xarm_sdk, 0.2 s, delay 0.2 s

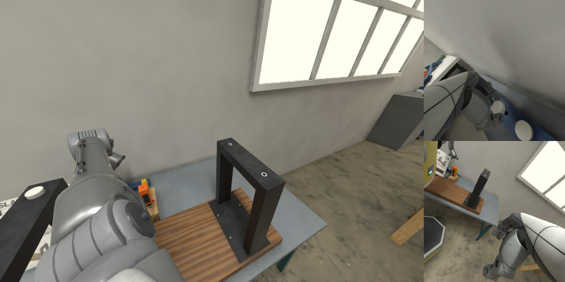R 336 -455 1164, 0 0 -100, 59 81 0, 68, tips 12 8 134, 24 93 135, 7 93 135, -12 94 131. L 97 949 745, -3 -2 -100, 71 -71 -1, 25, tips 15 -29 134, 26 -70 135, 7 -69 135, -11 -46 60. Base. Head 45 30. Camera 116 65 1415, 61 61 -50, 71 -71 0
right.set_servo_cartesian([335.9, -454.6, 1163.9, 179.8, -0.1, 143.7])
right.set_gripper_position(561)
right.move_thumb(11.7, 8.3, 133.7)
right.move_index(24.5, 93.0, 135.4)
right.move_middle(6.8, 93.1, 135.4)
right.move_ring(-11.9, 93.6, 131.1)
left.set_servo_cartesian([96.5, 949.3, 745.0, -179.5, 2.2, 45.2])
left.set_gripper_position(203)
left.move_thumb(15.0, -28.7, 133.9)
left.move_index(25.9, -69.9, 134.9)
left.move_middle(6.5, -69.2, 134.8)
left.move_ring(-10.7, -46.3, 60.0)
base.move(0.0, 0.0, 0.0)
head.move(44.9, 30.0)

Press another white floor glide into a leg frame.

right.set_servo_cartesian([335.8, -454.7, 1163.9, 179.8, -0.1, 143.7])
right.move_thumb(12.1, 8.9, 133.7)
right.move_index(24.5, 92.4, 135.1)
right.move_middle(6.8, 92.9, 135.4)
right.move_ring(-11.9, 93.8, 131.2)
left.set_servo_cartesian([133.2, 940.1, 769.9, -179.5, 2.3, 41.5])
left.set_gripper_position(81)
left.move_thumb(16.7, -45.9, 128.7)
left.move_index(24.7, -60.8, 132.2)
left.move_middle(6.2, -60.5, 131.2)
left.move_ring(-10.7, -45.5, 60.6)
